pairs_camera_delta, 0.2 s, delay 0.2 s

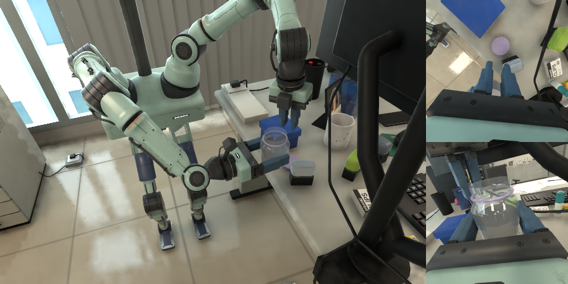R 165 21 716, 94 -30 19, 34 59 -74, 72. L 209 -54 748, 17 70 69, 81 30 -50, 19. Camera 619, -7 -78 -63

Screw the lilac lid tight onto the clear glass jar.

R: position x=-7 y=+9 z=-9 rotation rx=-2.0 ry=-0.8 rz=+2.4 grip=-10 | L: position x=+33 y=+66 z=+67 rotation rx=-6.8 ry=-12.3 rz=-4.3
